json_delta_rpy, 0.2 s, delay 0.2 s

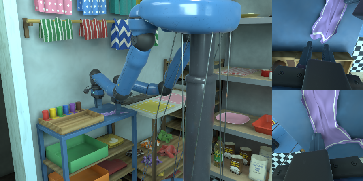R 512 -5 744, 1 4 -100, 93 -37 0, 0. L 586 105 793, -1 -4 -100, -99 17 0, 28. Base. Camera -748 1151 1323, 66 -71 -24, -73 -68 -1

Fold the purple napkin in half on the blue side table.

{"right": {"position": {"x": 0.4, "y": -1.3, "z": 0.4}, "rotation": {"roll": 4.1, "pitch": -1.9, "yaw": 0.8}, "grip": 0.01}}
